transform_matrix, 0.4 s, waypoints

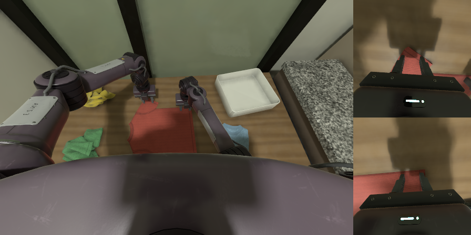R 518 -49 15, 0 0 -100, 6 -100 0, 40. L 568 168 15, 0 0 -100, 6 -100 0, 40. Base. Head 0 64. Camera 119 1 724, 43 0 -90, 0 -100 0
right matrix: 0.998 0.058 0.003 0.518 0.058 -0.998 0.004 -0.049 0.003 -0.004 -1.000 0.015; gripper: 0.040
left matrix: 0.998 0.056 0.000 0.568 0.056 -0.998 0.001 0.168 0.000 -0.001 -1.000 0.015; gripper: 0.040
base: 0.000 0.000 0.000
head: 0.002 1.118

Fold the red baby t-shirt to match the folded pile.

right matrix: 0.999 0.049 -0.002 0.517 0.049 -0.999 -0.003 -0.049 -0.002 0.003 -1.000 0.012
left matrix: 0.998 0.055 0.002 0.567 0.055 -0.998 0.000 0.168 0.002 0.000 -1.000 0.013
head: 0.012 1.113
